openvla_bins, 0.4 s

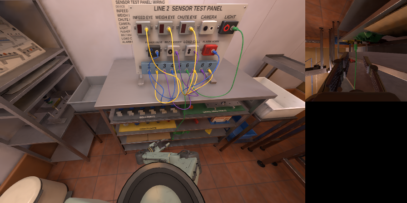R 107 355 874, 79 -19 59, -57 -58 58, 40. Base. Head 10 45. Camera 1313, 0 -71 -71

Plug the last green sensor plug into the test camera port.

135 127 134 128 128 128 60 128 128 128 128 128
